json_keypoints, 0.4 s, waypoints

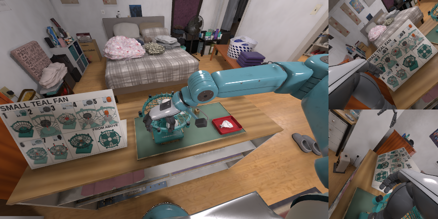R 400 -62 193, 2 8 -100, 31 95 8, 60, tips 16 5 124, 24 80 125, 6 81 125. L 300 427 317, 0 0 -100, -100 0 0, 96, tips 15 12 123, 21 -106 124, 4 -106 125. Base. Head -14 46. Camera 160 -20 549, 68 -17 -72, -25 -97 0
{"right": {"points": [397.6, -71.3, 312.5, 388.1, -99.3, 189.5, 412.6, -23.8, 196.3], "thumb": [15.5, 5.5, 123.6], "index": [23.9, 79.5, 125.2], "middle": [5.9, 80.7, 125.0]}, "left": {"points": [300.2, 426.6, 437.2, 242.2, 426.6, 317.2, 358.2, 426.5, 317.1], "thumb": [15.1, 12.0, 123.1], "index": [21.2, -105.6, 124.2], "middle": [4.1, -106.2, 125.3]}, "base": [0.0, 0.0, 0.000], "head": [-0.250, 0.799]}

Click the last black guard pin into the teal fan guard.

{"right": {"points": [398.0, -72.0, 337.2, 389.2, -96.2, 214.4, 411.8, -27.0, 220.9], "thumb": [15.5, 12.5, 124.6], "index": [23.8, 80.1, 125.1], "middle": [5.9, 80.9, 125.0]}, "left": {"points": [300.0, 426.7, 437.0, 242.0, 426.7, 317.0, 358.0, 426.7, 316.9]}, "base": [0.0, -0.6, 0.000]}
